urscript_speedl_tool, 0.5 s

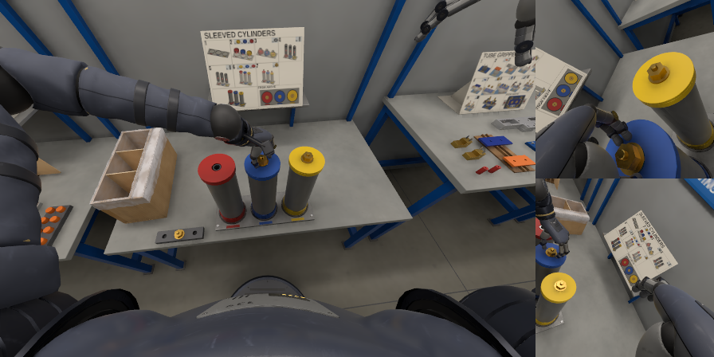R 359 136 380, 0 100 -1, -70 0 71, 96, tips 15 -32 111, 21 124 112, 4 125 112, -12 126 109, -30 121 88. L -17 433 379, -1 100 0, -61 -1 -79, 42, tips 15 -18 124, 24 -75 125, 6 -76 125, -10 -40 66, -21 -39 60. Base. Head 0 55. Camera 1504, 0 82 57, 100 0 0

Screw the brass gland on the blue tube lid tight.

speedl(in_tool([0.000, 0.000, 0.000, 0.00, 0.00, 0.00]), a=5) # right
rq_move(0) # right
set_thumb([0.000, 0.000, 0.000]) # right
set_index([0.000, 0.000, 0.000]) # right
set_middle([0.000, 0.000, 0.000]) # right
set_ring([0.000, 0.000, 0.000]) # right
set_little([0.000, 0.000, 0.000]) # right
speedl(in_tool([-0.002, -0.001, -0.002, 0.00, 0.01, -1.90]), a=5) # left
rq_move(142) # left
set_thumb([0.000, 0.000, 0.000]) # left
set_index([0.000, 0.000, 0.000]) # left
set_middle([0.000, 0.000, 0.000]) # left
set_ring([0.000, 0.000, 0.000]) # left
set_little([0.000, 0.000, 0.000]) # left
set_base([0.000, 0.000, 0.000])
set_head([0.00, 0.00])
